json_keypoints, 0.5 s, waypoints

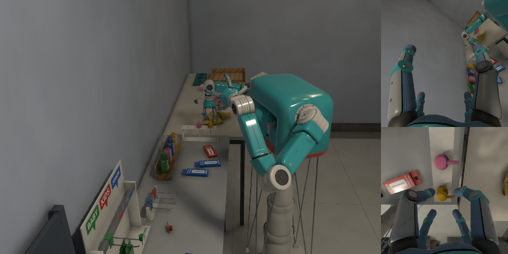R 201 -637 987, 1 0 -100, -92 -40 -1, 52, tips 0 -33 123, 32 0 123, 0 33 123, -33 0 123. L 347 70 1419, 3 -100 -7, -97 -1 -22, 126, tips 0 73 123, 73 0 123, 0 -73 123, -73 0 123. Base. Camera 817 1456 1956, -20 -88 -43, -97 25 -5
{"right": {"points": [199.1, -637.0, 1107.2, 233.7, -623.1, 987.6, 167.8, -651.8, 986.8], "thumb": [0.0, -32.6, 123.3], "index": [32.4, 0.0, 123.5], "middle": [0.0, 32.7, 123.5], "ring": [-32.7, 0.0, 123.0]}, "left": {"points": [344.0, 189.7, 1427.4, 276.0, 69.3, 1402.6, 418.3, 70.8, 1435.4], "thumb": [0.0, 72.7, 123.1], "index": [72.8, 0.0, 123.1], "middle": [0.0, -72.8, 123.1], "ring": [-72.8, 0.0, 123.1]}, "base": [0.0, 0.0, 0.000]}

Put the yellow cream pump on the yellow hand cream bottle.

{"right": {"points": [196.0, -630.0, 1082.9, 231.2, -615.7, 963.4, 164.7, -643.9, 962.3], "thumb": [0.0, -32.7, 123.4], "index": [32.2, 0.0, 123.5], "middle": [0.0, 33.1, 123.5], "ring": [-32.8, 0.0, 123.5]}, "left": {"points": [344.0, 189.8, 1427.3, 275.9, 69.4, 1402.5, 418.3, 70.8, 1435.4]}}
